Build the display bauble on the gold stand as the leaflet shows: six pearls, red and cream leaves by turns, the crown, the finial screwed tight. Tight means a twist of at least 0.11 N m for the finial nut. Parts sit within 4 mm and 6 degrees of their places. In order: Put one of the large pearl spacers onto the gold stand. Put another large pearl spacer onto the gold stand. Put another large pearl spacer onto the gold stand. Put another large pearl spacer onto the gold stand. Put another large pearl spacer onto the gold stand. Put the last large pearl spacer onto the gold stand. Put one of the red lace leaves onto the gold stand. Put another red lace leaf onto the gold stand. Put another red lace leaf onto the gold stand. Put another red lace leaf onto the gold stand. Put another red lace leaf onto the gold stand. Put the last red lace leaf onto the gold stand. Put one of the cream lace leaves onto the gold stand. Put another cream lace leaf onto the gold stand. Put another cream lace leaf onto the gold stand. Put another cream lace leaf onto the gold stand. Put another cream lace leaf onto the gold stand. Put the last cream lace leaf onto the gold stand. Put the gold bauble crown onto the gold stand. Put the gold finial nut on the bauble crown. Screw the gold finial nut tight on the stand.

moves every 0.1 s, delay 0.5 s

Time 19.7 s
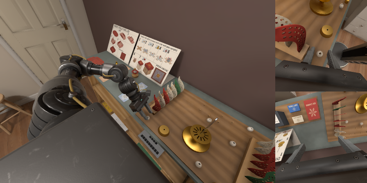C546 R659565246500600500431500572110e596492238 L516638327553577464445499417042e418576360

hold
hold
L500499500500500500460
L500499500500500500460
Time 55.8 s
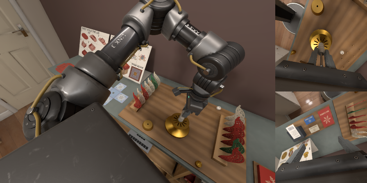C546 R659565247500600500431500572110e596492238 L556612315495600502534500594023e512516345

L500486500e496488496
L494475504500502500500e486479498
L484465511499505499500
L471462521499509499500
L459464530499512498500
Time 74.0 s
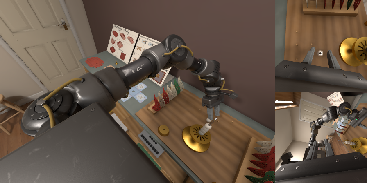C546 R611554286420517557539587529023e643544178 L607633323524584451410500455042e528548341

R473516512485510461500e434435561
R483513510489512461500
R492514507494511467500
R497518505498509475500
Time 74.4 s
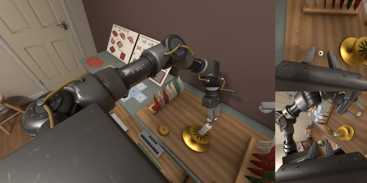C546 R588567293437567540572569499023e635518197 L607633323524584451410500455042e528548341

R501525502500505487500
R502528500500502495500
R502525500
R500520500
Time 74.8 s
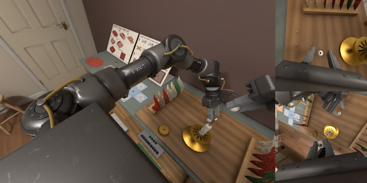C546 R577574298484595526595522476023e612494221 L607633323524584451410500455042e528548340

R499514500
R498509499
R499504500
R500502500
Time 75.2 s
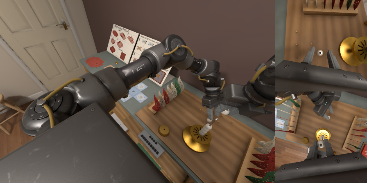C546 R576583299509597524595499468023e600491233 L607633323524584451411500455042e528548340

hold
hold
hold
hold
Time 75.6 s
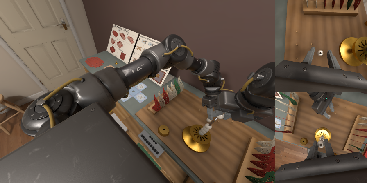C546 R576589299509597524595499468023e602495235 L607633323524584451411500455042e528548340

hold
R500505499 L499505499
R500511500 L497512499500499500500
R500519500e502509508 L497521499
R500525500500499500500e503513510 L499526500
R499529500e504516512 L500524500e503522496
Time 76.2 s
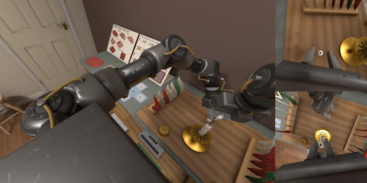C546 R576590299509597524595500468023e602495236 L607633323524584451411500455042e528548341

R500529500e505518512 L500516500
R500523500e504514510 L500508500500500500500
R500515500
hold
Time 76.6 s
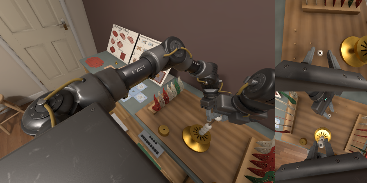C546 R576594299508597524595500468023e602497238 L606637323525584452411500455042e528550341

hold
R500501499
hold
hold
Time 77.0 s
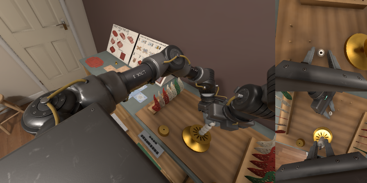C546 R576605299508597524595500469023e604504242 L606645323525584451411500455042e529557340

R500501500500500500515 L500499500500500500460
L500499500500500500460
L500500500500500500460
hold
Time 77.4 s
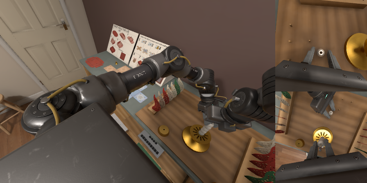C546 R576606299508597525595500469023e604505243 L606645323525584451411500455042e529557340

L500500500500500500474
hold
R499494499 L500495499
R499485497 L500488499
R499471495 L498473498
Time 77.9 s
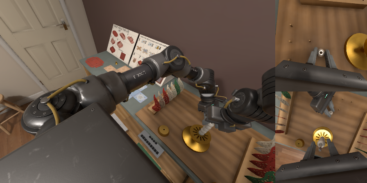C546 R576607299508597525595500469038e604505243 L606645323525584451411500455023e529557340

R498457494 L494457495
R506454491499508501500 L490445491
R520462485497521501500e498476475 L485441487
R537476478496535503500e504485476 L480441482
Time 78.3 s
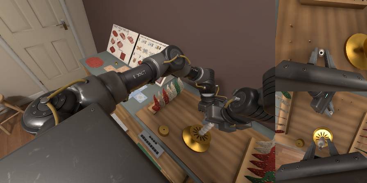C546 R576605299508597525595500469038e604505243 L606644322525584451411500455022e529557340

R550489472495547504500 L476443478
R557497468495554505500 L471447475
R558501466495556506500 L468451472
R557508467497556506500 L465454469
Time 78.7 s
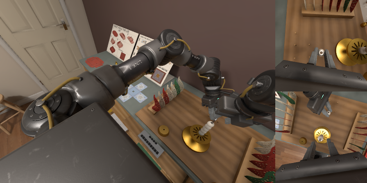C546 R578590296509597524593500463038e603496235 L603627320525584452411500454022e525545344

R553517468498555506500e529520479 L464457468
R549530471499554506500e531527481 L468464472
R545542474500552506500e534536482 L474473477
R540550478502548505500e534541482 L482487484
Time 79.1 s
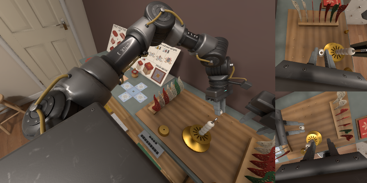C546 R597585285514599510552501415038e607493226 L593605312525584452411501454022e514527348

R536551481502544505500e531542480 L491502491
R529542485502535504500e523535484 L497508497
R520529490502525502500e515524487 L499506499
R510515494501514500500
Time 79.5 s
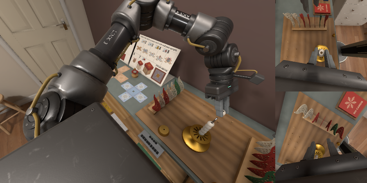C546 R618593273508600499480500402038e620501217 L581589300525584452411501454022e503515351

R503506497
hold
hold
hold
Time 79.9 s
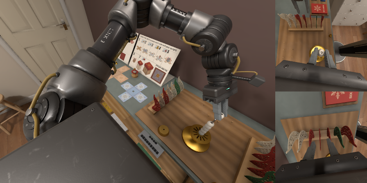C546 R630612266500600499431499427038e631517211 L577589297525584451411500455022e499513352

L500500500
hold
hold
hold
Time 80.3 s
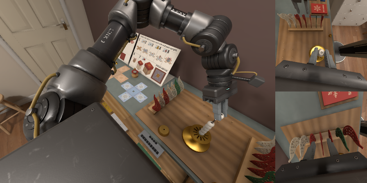C546 R632614265500600500425500433038e634520209 L577589297525584451411500455022e500513352

R500510500501500500478 L500506500
R500520500 L500513500
R500525500 L500521500
R501522500 L501524500
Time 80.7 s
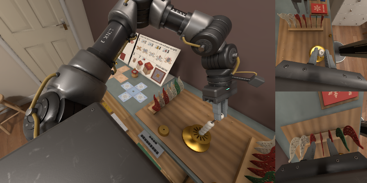C546 R632614265500600500426500433038e633520209 L577589297525584451411500455022e500513352

R500513500 L500522500
R499505500500500500500 L500516500
L500508500
hold
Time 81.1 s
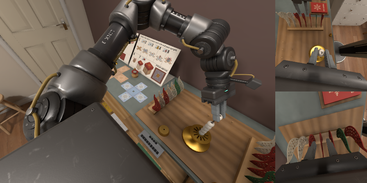C546 R632619265500600500426500433027e634522209 L577592297525584451411500455022e501515352

hold
hold
R500500500500500500484 L499501500500500500516
hold
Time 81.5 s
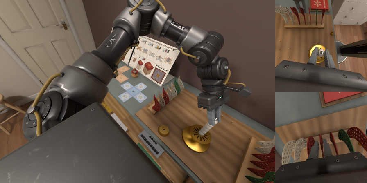C546 R632624265500600500426500433016e635526210 L577600297525584451411500455022e503520353

hold
hold
R500495500 L499495501
R500487500 L498488505
R496477504 L493484513501499501500
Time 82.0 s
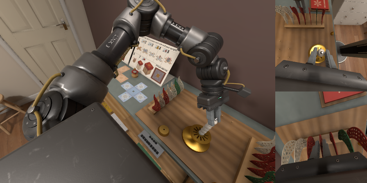C546 R632624265500600500426500433003e635526210 L577600297525584451411500455033e503520354

R490471511 L486484524504498502500
R478468521e486478517 L477494536508496505500
R466468530e481477526 L471509547512494507500
R454470531e478479530 L467522553515492509500
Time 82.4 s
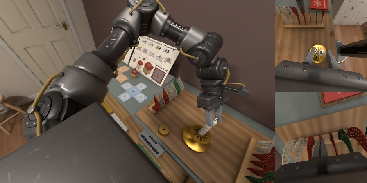C546 R632622265500600500426500433001e635526210 L576599297525584451411500455038e502520354

R445474526e478482528 L466526556516492510500
R440479519e479484526 L465526556516492510500
R437485513e479487526 L465525556516492511500e492501504
R439490513e478491528 L465524553516492511500e495507506
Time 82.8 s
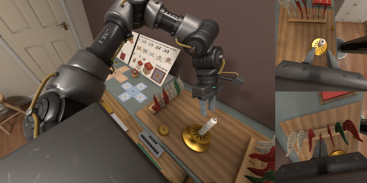C546 R627611271500600501425500433001e632520213 L570595308523588458413500451038e496515355

R447494519e477495530 L468522550514492511500e497514508
R462499520e480499528 L474518541511494509500e499512507
R478506515 L482513529508496507500
R491508507 L490507515505498504500
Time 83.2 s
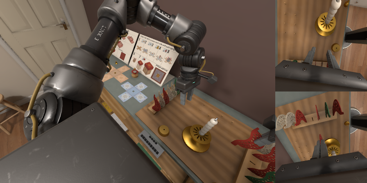C546 R605602280500600500425500433001e623512223 L557605330514597480419500442038e490511355

R498505502 L497503505
hold
R500500500
hold
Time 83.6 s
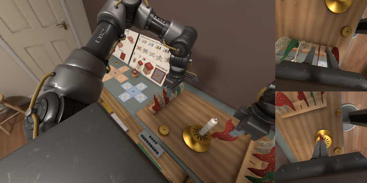C547 R587600287501600500425500433001e615509234 L545613347503600497424500434038e488516358

hold
hold
hold
L500499499
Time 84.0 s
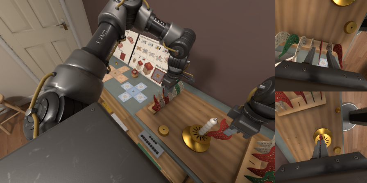C546 R585602288500600500425500433001e613511238 L543614350500600500425500434038e488517359

hold
hold
hold
hold
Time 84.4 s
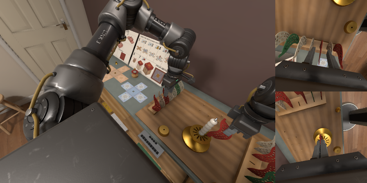C546 R585602288500600500426500433001e613511237 L543614350500600500425500434038e489516358

R500506500 L500510499500499500478e502512504
R500512500 L500520500e502522508
R500517500 L499525500500500500500e504525508
R500516501 L500522501
R500510500 L500513500
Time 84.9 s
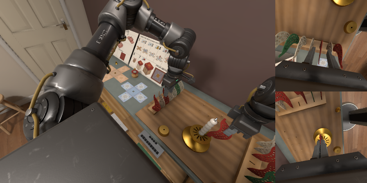C546 R585602288500600500426500433001e614511237 L543614350500600500425500434038e489516358

hold
hold
R500500499 L499500500
hold
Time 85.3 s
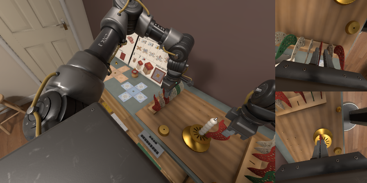C546 R585605288500600500426500433001e614513238 L543620350500600500426500433016e489522361

hold
R500508500
R500514500
R500512500
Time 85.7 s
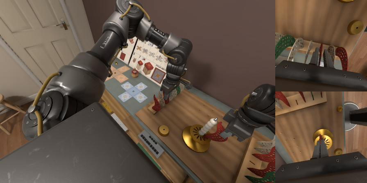C546 R585608288500600500426500433001e615515239 L543623350500600500425500433016e490525362

hold
hold
R500501499500500500515 L500500500500500500484
hold
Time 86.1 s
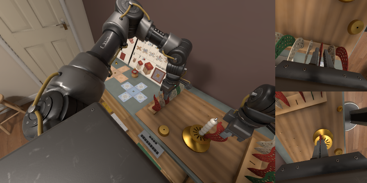C546 R585609288500600500426500433001e615516239 L543624350500600500426500433016e490525361

hold
hold
R500500500
hold
R500498500 L500498500
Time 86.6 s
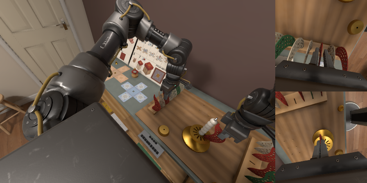C546 R585612288500600500426500433001e615518240 L543624350500600500426500433016e490525362

R502491498 L500490499
R504482496 L501481498500499500500
R505469494 L508472491500494500500
R507461493 L517469481500487500500
R518464491e500475478 L529467469500476500500
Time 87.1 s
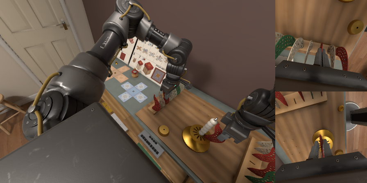C546 R585612288500600500426500433016e615518240 L543624350500600500426500433001e490525361

R532474489 L537468462500464500500
R549486486 L540474464500454501500
R560495484 L539482470500447501500e536495477
R565504483 L536489476500444500500e532493476
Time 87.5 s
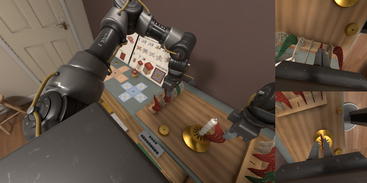C547 R587604287500600500426500433016e616514237 L545616348500600500429500429001e490521360

R564511483 L532493480500443500500e529496477
R562519483 L530495483500443500500e527497477
R558526484 L529495483500443500500e526500478
R550533486 L529495482501444500500e525498476
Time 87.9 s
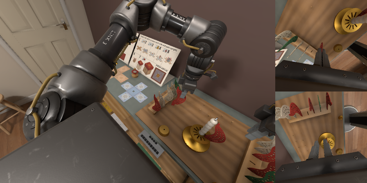C546 R601594282500600500426500433016e618507227 L559604335500600500473500404001e501516353

R541536489 L527495479501447500500e523499476
R525531493 L518496472500457499500e518500481
R510522497 L508498467500470499500e512498485
R501511500 L499503473500484499500e507496489
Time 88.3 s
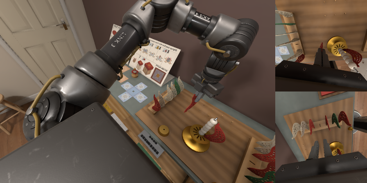C546 R626599276499600500426500433016e626511217 L572602327500600500548500412001e513514343

L496507482e504498494
L496507492
hold
hold
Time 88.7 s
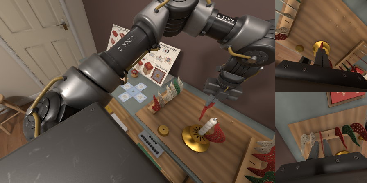C546 R639612272499600500426499433016e630519215 L580600318500600500592500460001e522514334

hold
hold
L500499500500499500500
L500500500
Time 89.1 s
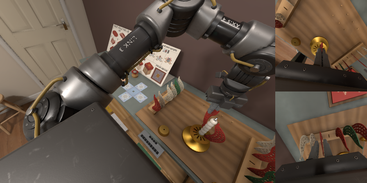C546 R640614272500600500426500433016e632521215 L580602311501600500595500469001e524513332

hold
hold
hold
R500510500 L499505500
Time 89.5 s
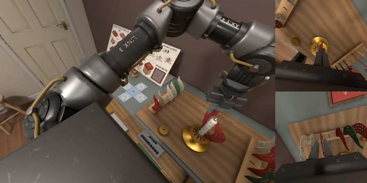C546 R640614272500600500426500433016e632521215 L580602311501600500595500468001e524514332

R500520500 L499512500
R500525500e507523502 L500516500
R501522500 L501516500
R500514500 L500511500
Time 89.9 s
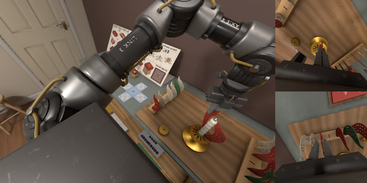C546 R640614272500600500426500433016e632521215 L580602311500600500595500469001e524514332

hold
R499500500 L499500500500500500500
hold
hold
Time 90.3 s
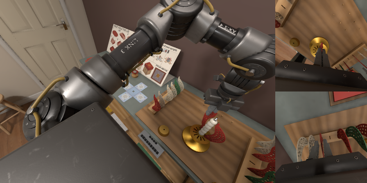C546 R640621272500600500426500433016e633526215 L580606311500600500595500469001e525516332

L500508500
L500514500
L500512501
L500505501
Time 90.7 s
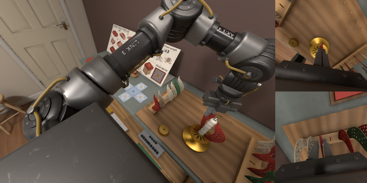C546 R640624272500600500426500433016e634529216 L580608311500600500595500469001e526518333

hold
hold
R500500500500500500484 L500502500501500500515
hold
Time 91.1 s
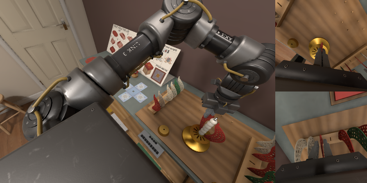C546 R640624272500600500426500433016e634529216 L580612311500600500595500469001e526520333

hold
hold
hold
hold
R500496500 L500495502
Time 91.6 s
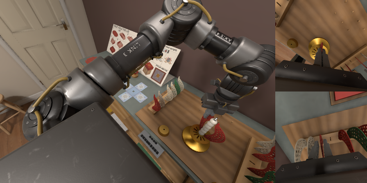C546 R640624272500600500426500433016e634529216 L580612311500600500595500469005e527520334

R500489500 L501488504
R497480503500499500500 L502479506500505500500
R492473509500497500500 L502472507500513500500
R483470518500493500500 L500471507500524500500
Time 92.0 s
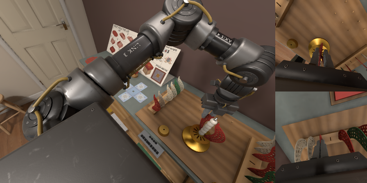C546 R640624272500600500426500433001e634529216 L580612311500600500595500469016e527521333

R473469528500489500500 L495475506500536500500e489474494
R463471536500482500500 L486483507500546500500e484475499
R457474539500475500500 L476491511500550500500
R453479537500467500500 L465500516499550500500
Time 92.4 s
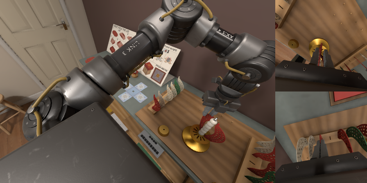C546 R640620272500600500426500433001e633527215 L580608312500600500594500467016e525518333

R450485535500460500500e469482534 L455509520499549500500
R447489533500456500500 L448516523500547500500
R445491529500456500500 L444519524500546500500
R447493521500464500500 L444520524500545500500
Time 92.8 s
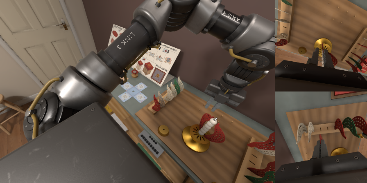C546 R630608282500600500436500423001e627519223 L579599315500600501571500430016e521508331

R451496511500477500500 L444521524500545501500e457511532
R463501502500488500500 L447520522500543501500e457520534
R478506499 L452519521500539501500e458523532
R491508499 L461515517500531500500
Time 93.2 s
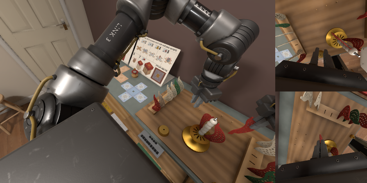C546 R611602296500600500483500401001e615512236 L562602322500600500511500401016e508504340

L474510512500522500500
R500501499 L486505506500512501500e486509509
L494502502500505501500
hold
